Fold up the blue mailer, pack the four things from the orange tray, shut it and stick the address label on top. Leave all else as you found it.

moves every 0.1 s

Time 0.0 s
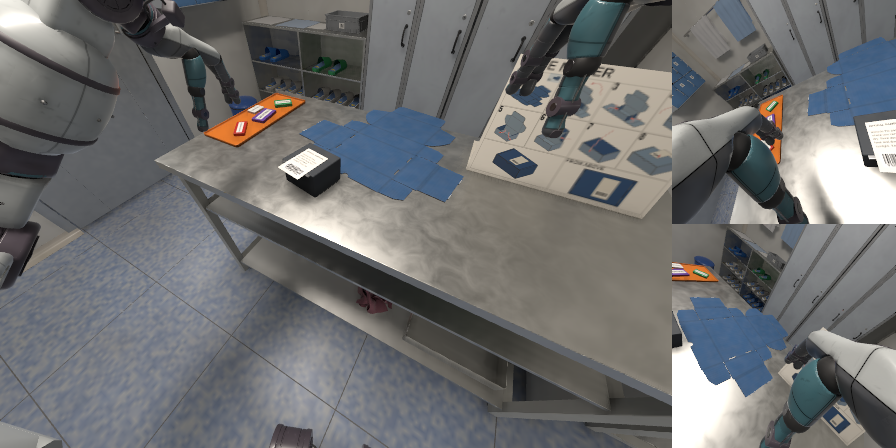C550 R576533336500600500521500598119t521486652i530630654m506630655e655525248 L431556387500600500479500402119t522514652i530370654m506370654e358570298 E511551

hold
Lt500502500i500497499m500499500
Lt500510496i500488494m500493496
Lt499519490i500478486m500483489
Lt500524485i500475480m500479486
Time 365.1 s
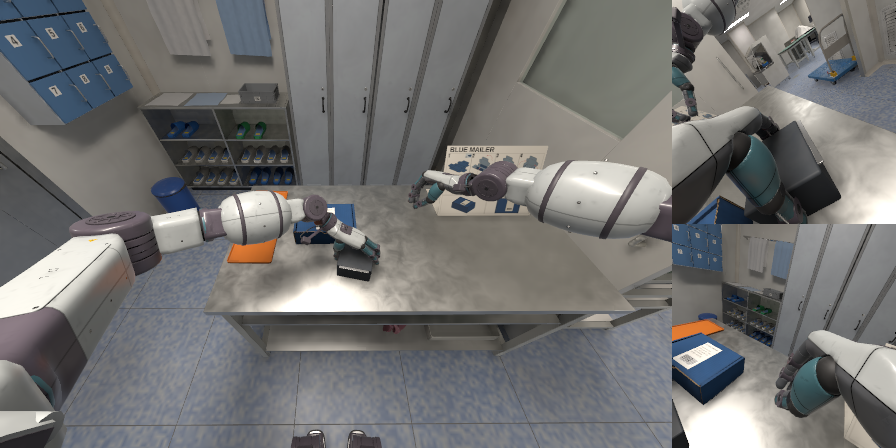C547 R571630393463593508477483596003t521546653i530570654m506570654e658549274 L518667361519598495405519523119t522510652i530366650m506372654e392587318 E500548

hold
L503501500t502472504i499519505m500508501
L501501501t500491502i499506502m500503500
Lt500501500i500500501m500499500
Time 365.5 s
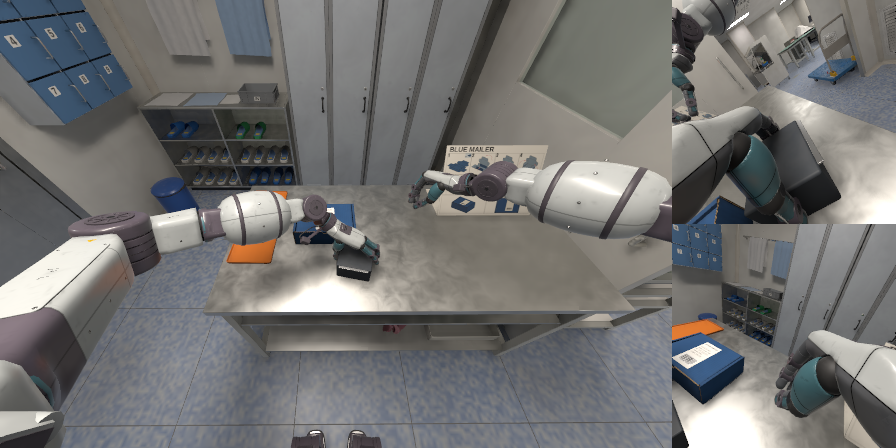C547 R571630393463593507477483596003t521546653i530570654m506570654e657549274 L517667361518598495405519523119t522511652i530364650m506371654e391587318 E500548

Li500500499
Li500501500m500499500
Lt500498501m500499500
Lt500499500i500498498m500497499
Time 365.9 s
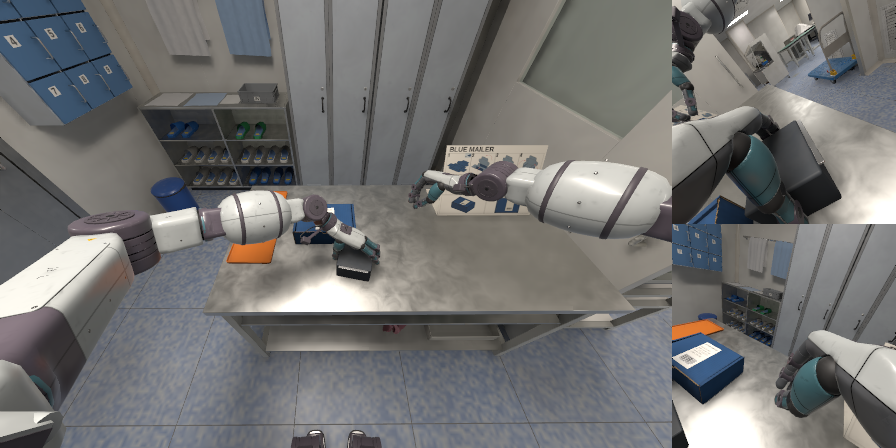C547 R571630393463593508477483596003t521546653i530570654m506570654e657549274 L517667361518598496404518523119t522516651i531363649m506370654e391586318 E500548

L501499500t500504499i499493495m500494497
L501491500t499511495i499488491m500491495
L501480500t499514492i499487491m500490494
L500471501t500514490i500489491m500489493e494482504
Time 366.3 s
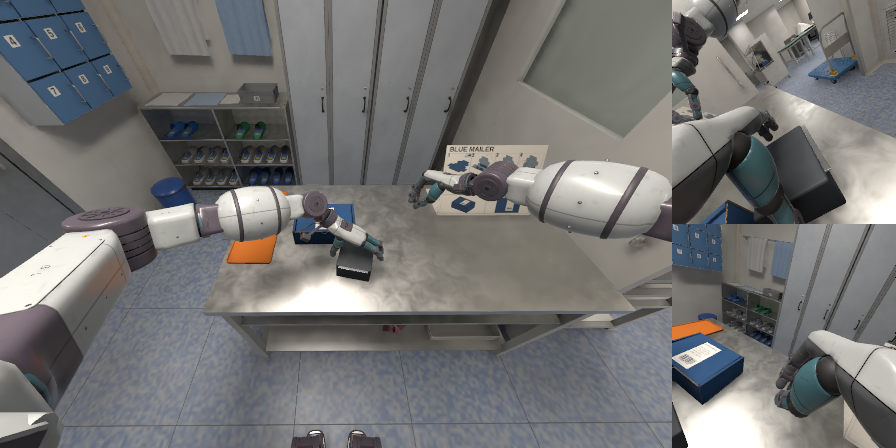C547 R571629393463593508477483596003t521546653i530570654m506570654e657549273 L517662361517598496404518522119t521527645i530350640m506359648e390584319 E500548

L500468500t500506495i500494495e494480505
L499463500t500501498i500498498e493479504
L497460500499499500500t500499500i500501501e489479502
L485459502498494500500i500502502e479476496
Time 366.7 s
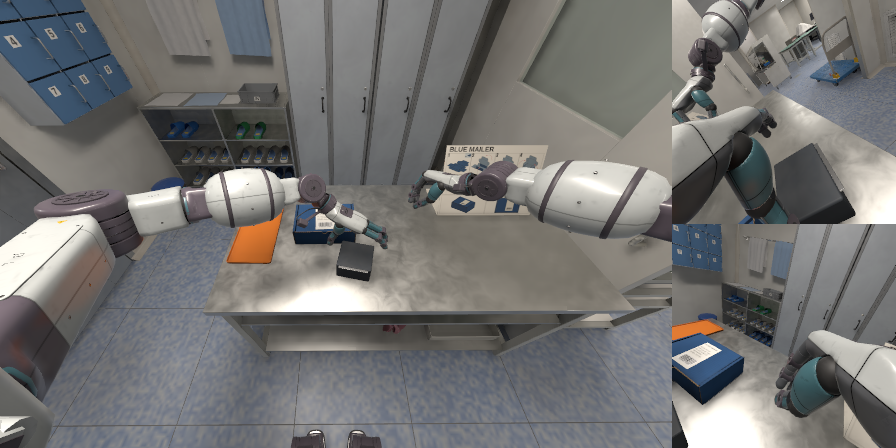C547 R571630393463593508477483596003t521546653i530570654m506570654e657549274 L516646361517598496404517521119t522531642i530347637m506353645e387575320 E500548

L471465503497489500500i500503503e468476488
L457474503497485500500i500503503e459478478
L448482503496482500500i500503502e456481471
L445486504496481500500i500503502e456482467
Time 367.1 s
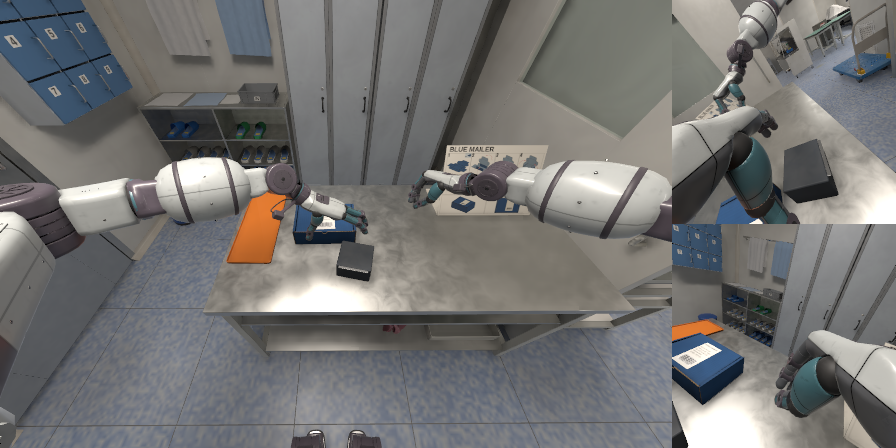C547 R571629393463593508477483596003t521546653i530570654m506570654e657549274 L497635363517598496402517496119t522530642i530351640m506353645e370565312 E500548

L446487504495480501500i500503502e459481466
L446487504495480501500i500503503e462481465
L446486504496481501500e464481464
L446488503496481501500e467482463
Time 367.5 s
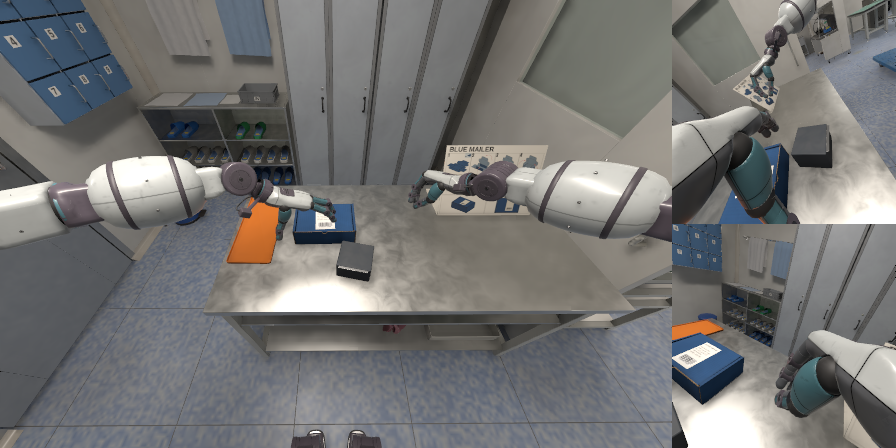C547 R571630393463593507477483596003t521546653i530570654m506570654e657549274 L474630365518598495407515467119t522530642i530354643m506353645e353557297 E500548

L446487503496480501500e470483463
L445486504496480501500e473483462
L446487504496481501500e476485463
L446487504496481501500e479485464
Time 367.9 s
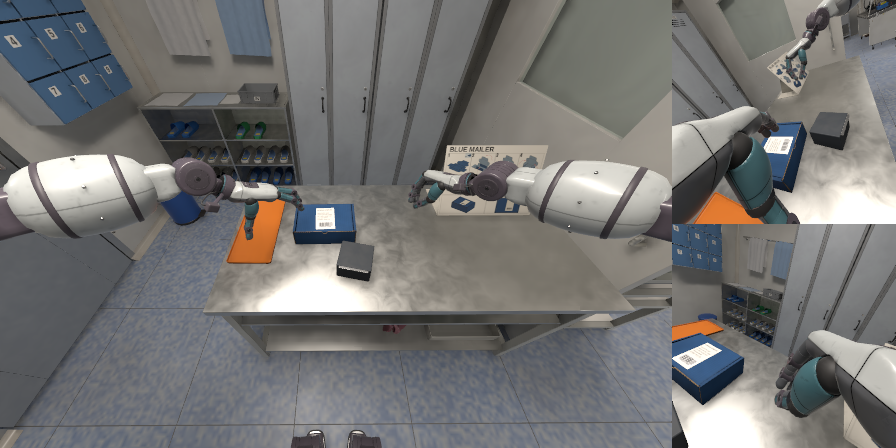C547 R571629393463593508477483596003t521546653i530570654m506570654e657549274 L451624367518598494421511440119t522530642i530354643m506353645e341550281 E500548

L450489503496482501500
L468492502497488500500
hold
L500500501500500501500
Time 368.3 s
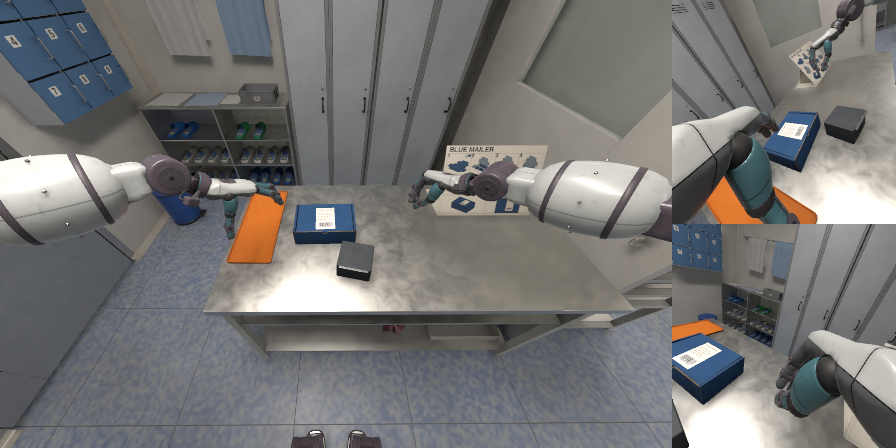C547 R571629393463593508477483596003t521546653i530570654m506570654e657549274 L440621368519598494430509429119t522530642i530354643m506353645e336547272 E500548

hold
L501500501
Rt500498500i500502500m500502500
Rt500494500i500506500m500506500
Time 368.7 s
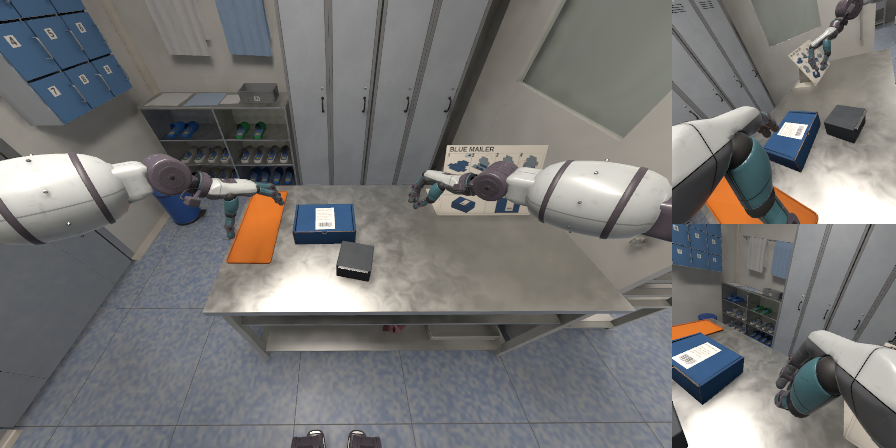C547 R571629393463593508477483596005t521545653i530571654m506571654e657549274 L440621368519598494430509429119t522530642i530354643m506353645e336547272 E500548

Rt500491500i500509500m500509500
Rt500489500i500510500m500510500
Rt500489500i500511500m500511500
Rt500490500i500510501m500510501
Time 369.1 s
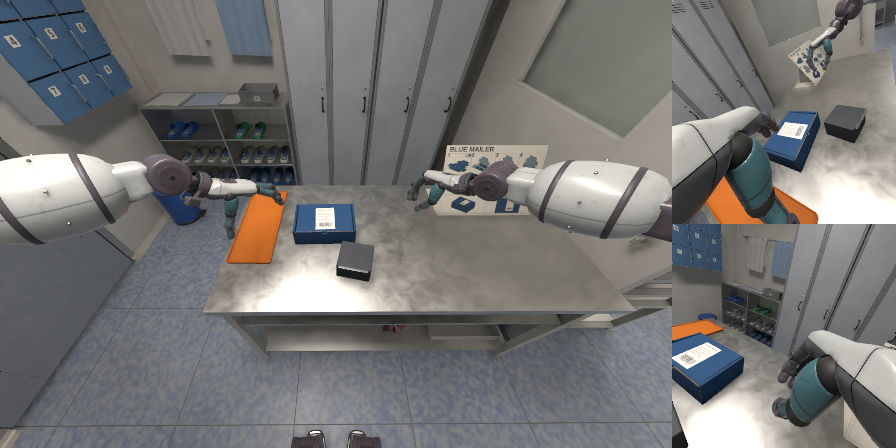C547 R571630393463593508477483596031t521533653i530583654m506584654e657549273 L440621368519598494430509429119t522530642i530354643m506353645e336547272 E500548

hold
Ri500503500m500503500
hold
hold
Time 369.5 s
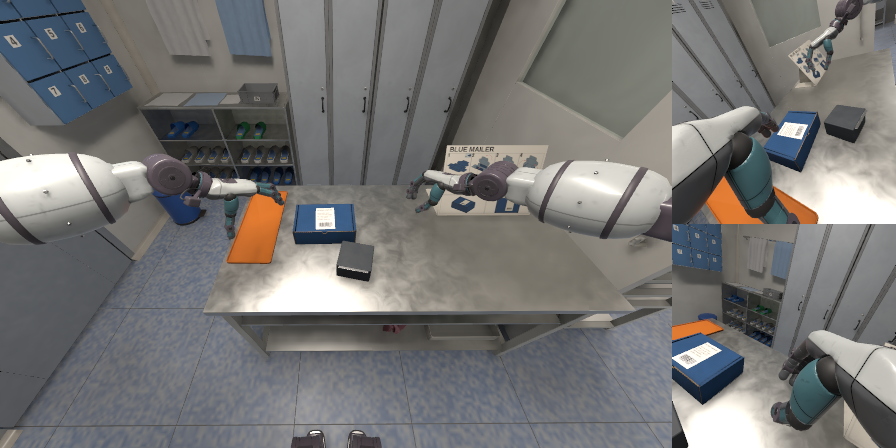C547 R571629393463593508477483596040t521528653i530588655m506588654e657549274 L440621368519598494430509429119t522530642i530354643m506353645e336547272 E500548

hold
hold
hold
hold
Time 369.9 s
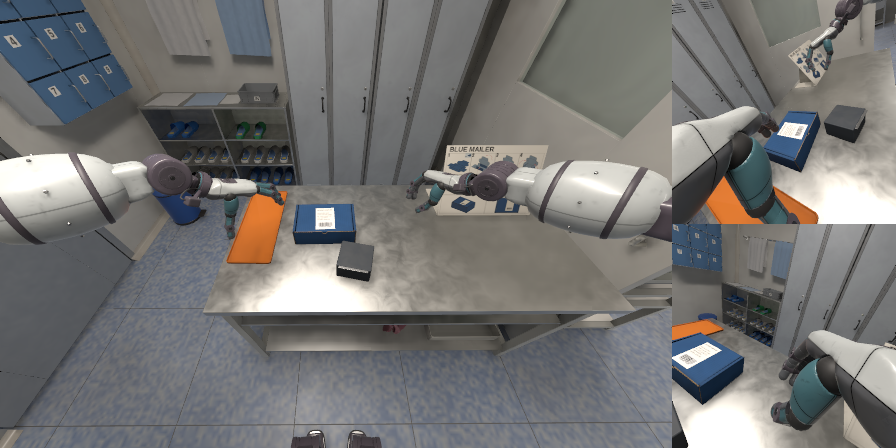C547 R571629393463593508477483596040t521528653i530588655m506588654e657549274 L440621368519598494430509429119t522530642i530354643m506353645e336547272 E500548

hold
hold
hold
hold
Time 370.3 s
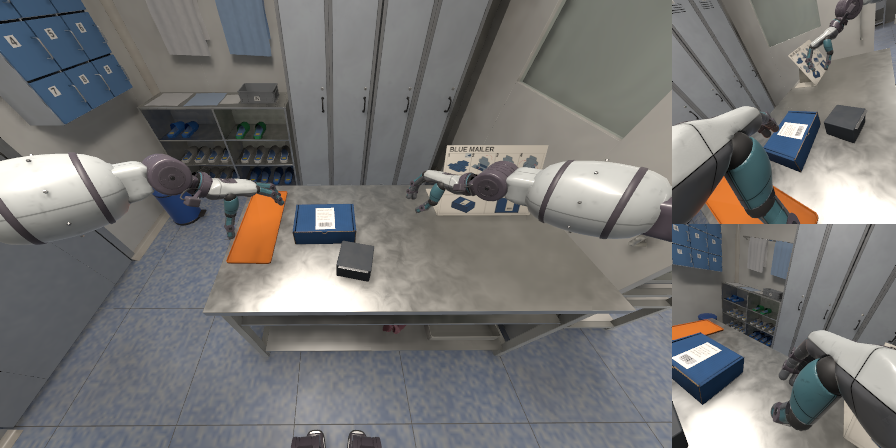C547 R571629393463593508477483596040t521528653i530588655m506588654e657549274 L440621368519598494430509429119t522530642i530354643m506353645e336547272 E500548

done
